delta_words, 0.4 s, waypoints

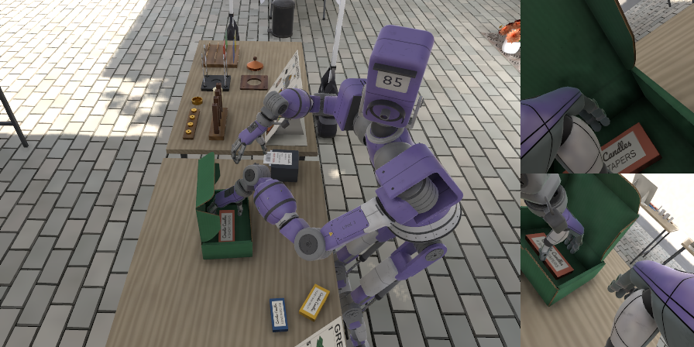R -23 949 1147, 0 100 0, -91 0 -42, 96, tips 15 -12 123, 21 106 124, 4 106 125, -12 106 122. L -105 1052 951, 0 100 1, 100 0 5, 74, tips 15 -2 125, 21 -91 125, 4 -92 126, -13 -92 122. Base. Camera 1108, 1 67 74, 100 -1 0

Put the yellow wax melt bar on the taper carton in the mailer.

R right 0 close 1t500500500i500500500m500500500r500500500 L right 64 up 67 near 112 cw 20 open 2t500501500i500499500m500499500r500499500 B500500500
